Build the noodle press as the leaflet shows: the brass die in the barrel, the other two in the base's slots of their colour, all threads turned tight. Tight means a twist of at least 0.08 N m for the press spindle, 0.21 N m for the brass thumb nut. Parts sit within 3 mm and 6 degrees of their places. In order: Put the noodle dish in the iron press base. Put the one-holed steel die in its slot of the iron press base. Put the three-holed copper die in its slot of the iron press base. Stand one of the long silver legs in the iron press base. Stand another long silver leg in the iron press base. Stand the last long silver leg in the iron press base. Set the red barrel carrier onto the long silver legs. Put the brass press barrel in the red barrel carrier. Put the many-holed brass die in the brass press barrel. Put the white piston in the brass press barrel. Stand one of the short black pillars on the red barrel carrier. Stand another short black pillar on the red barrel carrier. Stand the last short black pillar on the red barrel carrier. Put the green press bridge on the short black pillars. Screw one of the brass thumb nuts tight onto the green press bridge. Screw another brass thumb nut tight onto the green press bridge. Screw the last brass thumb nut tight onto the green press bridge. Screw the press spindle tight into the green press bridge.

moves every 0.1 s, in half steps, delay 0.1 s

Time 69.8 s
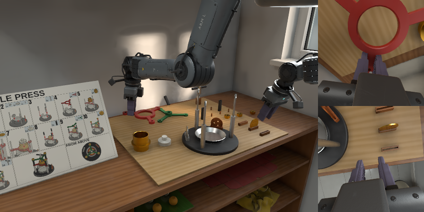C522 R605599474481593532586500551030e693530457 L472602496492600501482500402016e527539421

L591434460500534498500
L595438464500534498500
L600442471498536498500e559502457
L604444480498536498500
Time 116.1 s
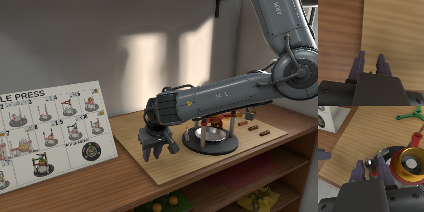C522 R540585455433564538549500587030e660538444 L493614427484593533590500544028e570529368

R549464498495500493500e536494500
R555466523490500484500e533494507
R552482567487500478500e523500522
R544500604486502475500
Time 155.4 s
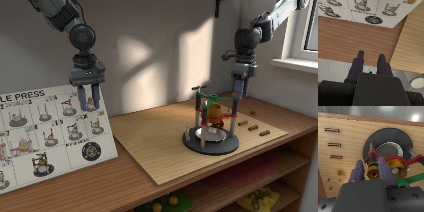C522 R577576472500600500431500427031e642486525 L446570428500600500586500551030e419448377

R473500516e498516473
R496500485e485508506
R522500463e471498544
R542500454e458492562
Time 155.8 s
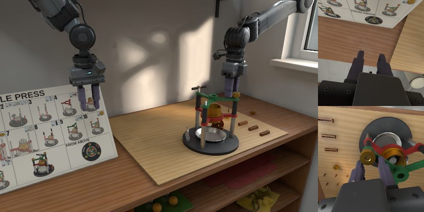C522 R571576476500600500431500428032e642488521 L446570428500600500586500551030e419448377

R540500462498500500500e466490549
R526500490e490488527
R499500518e514492498
R467500541e527502472
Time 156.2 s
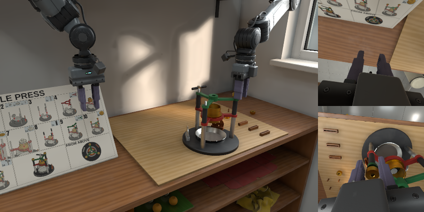C522 R578576470500600500431500428031e635486531 L446570428500600500586500551030e419448377

R454500547e518514460
R466500525e503518468
R487500494e489512492
R515500466
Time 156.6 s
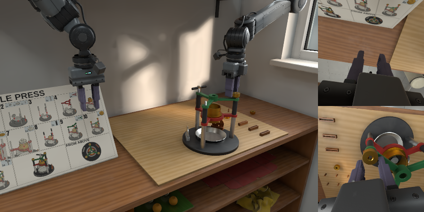C522 R571576478500600500431500428031e639488525 L446570428500600500586500551030e419448377

R539500456
R543500458
R531500485
R502500514
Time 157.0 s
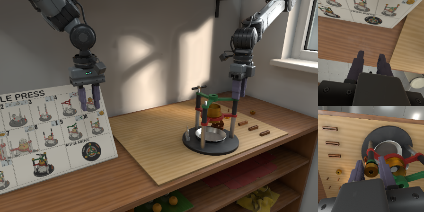C522 R577576471500600500431500428031e631487534 L446570428500600500586500551030e420448377

R469500542e526502476
R454500547e515514470
R463500529e500520476
R489500494e491514491
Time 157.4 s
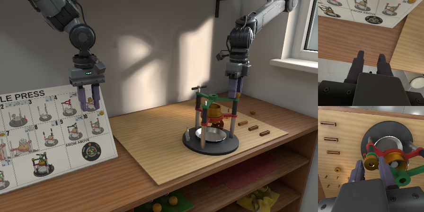C522 R572576476500600500431500427031e634487531 L446570428500600500586500551030e419448377

R520500463
R542500452
R542500462e467486541
R526500490
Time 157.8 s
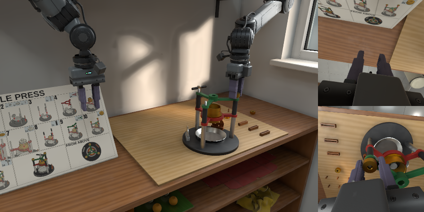C522 R575576472500600501431501428032e629488535 L446570428500600500586500551030e419448377

R495500521e514492500
R458500550e519506481
R452500545e508516475
R471500516
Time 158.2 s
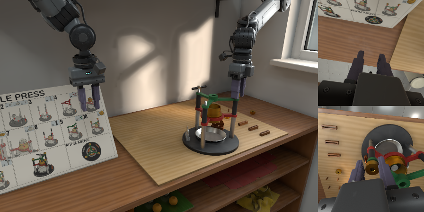C522 R574576475499600500431499427031e629486536 L446570428500600500586500551030e419448377

R503500478
R538502449e482494522
R550500455e479486531
R536498479e487484528
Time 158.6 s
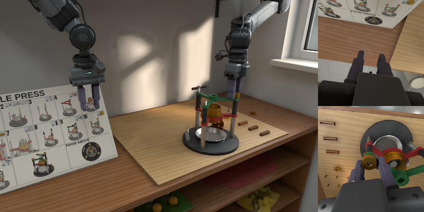C522 R574576473500600501431501428032e627488536 L446570428500600500586500551030e419448377

R499500520e507488509
R462502549e519502485
R452502547e515516472
R466500521e504520474
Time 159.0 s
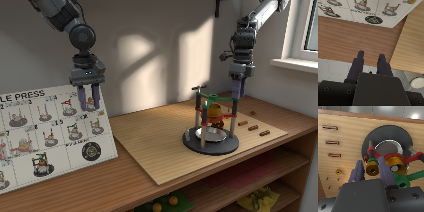C522 R573576476499600500431499427032e628487536 L446570428500600500586500551030e419448377

R499500482e493510493
R536500449e483494518
R550500453e483486530
R536500479e494484523
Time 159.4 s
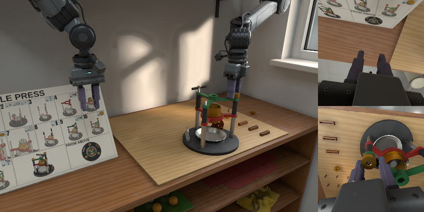C522 R574576473500600501431501428032e626488536 L446570428500600500586500551030e419448377

R507500507
R480500521
R475500520
R486500512
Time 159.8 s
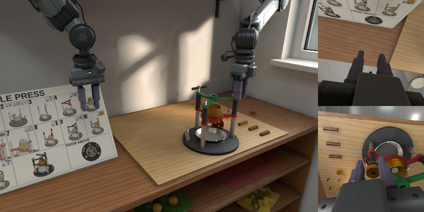C522 R576576472500600500431500428031e628486537 L446570428500600500586500551030e419448377

hold
hold
R509500481
R521500469
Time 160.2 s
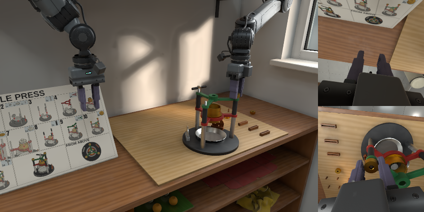C522 R574576474500600500431500428031e630487535 L446570428500600500586500551030e419448377

R523500483
R512500504
R480500535e517496495
R451500551e520510477
